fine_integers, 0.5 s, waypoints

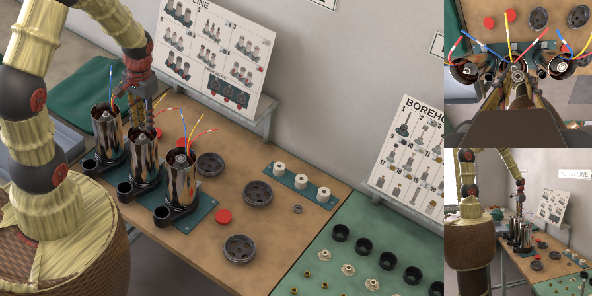R 445 77 293, -1 -2 -100, 0 -100 2, 30. Base. Camera -481 -851 1594, 56 39 -73, 60 -80 4
44478,7717,29259,31261,-64,-97,2999,0,0,0

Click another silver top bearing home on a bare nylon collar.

44753,9037,26871,31406,72,18,1961,1,2,1
